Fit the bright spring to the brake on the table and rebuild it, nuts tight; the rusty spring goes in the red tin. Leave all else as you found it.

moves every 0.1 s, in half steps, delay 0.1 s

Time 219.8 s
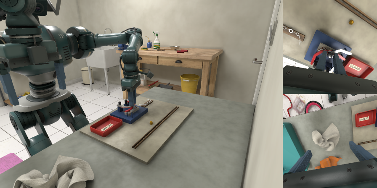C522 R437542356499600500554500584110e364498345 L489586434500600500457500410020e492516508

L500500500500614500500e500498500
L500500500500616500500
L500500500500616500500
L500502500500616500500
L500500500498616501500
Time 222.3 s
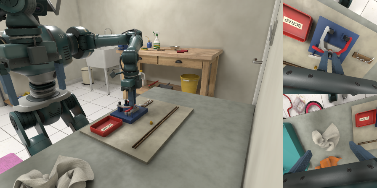C522 R437542355499600500554500584110e364498345 L489586434500600500529500596012e492518509

L500498500500384497500
L500498500500384500500e499492496
L500498500500384500500
L502498499500384500500
L502498499499386498500
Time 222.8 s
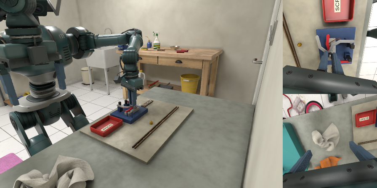C522 R437542356499600500554500584110e364498345 L489586434500600500429500570012e492517508

L502498499500386497500
L502496499502384499500
L502496499499384498500e499490496
L502496499499384498500
L502496499499384498500
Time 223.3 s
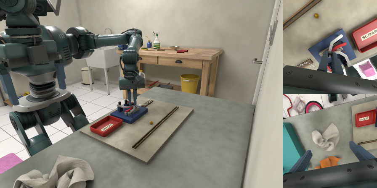C522 R438542356499600500554500584110e364498345 L489586434500600500405500470012e492516508

L502496499500384497500
L502496499500384497500
L502496499499384498500e499490496
L502496499499386498500
L502496499500386500500
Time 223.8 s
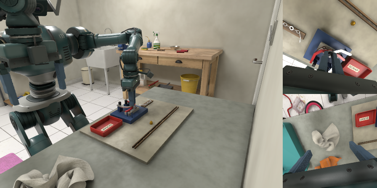C522 R437542356499600500554500584110e364498345 L489586434500600500483500401012e492515508

L502496499500384500500
L502496499502384499500
L502496499502392499500
L502496499500434497500e499488498
L502496499499476498500
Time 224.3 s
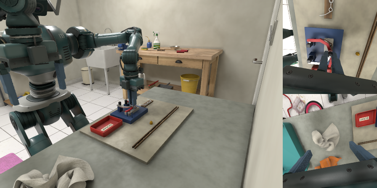C522 R437542356499600500554500584110e364498345 L489586434500600500578500438012e492515508

hold
hold
L502496499500502500510
L502496499500502500508
hold
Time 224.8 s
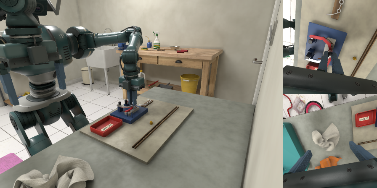C522 R437542356499600500554500584110e364498345 L489586434500600500585500447013e492513508

L498500501
L498502501500508500500
L498502501500548500500
L500504500500592500500
L500504500500612500500
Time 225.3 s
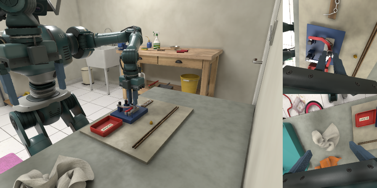C522 R437542356499600500554500584110e364498345 L489586434500600500575500434020e492514508

L500502500500616500500
L500500500500616500500
L500500500500614500500e500500500
L500500500501614502500
L500500500501616502500
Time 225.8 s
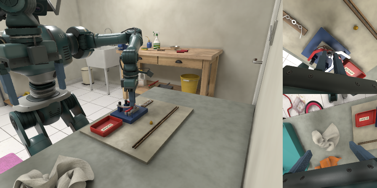C522 R437542356499600500554500584110e364498345 L489586434500600500478500402020e492515508

L500500500500616500500
L500500500500616500500e500496503
L500500500500616500500
L500498500498616501500
L500500500500614503500
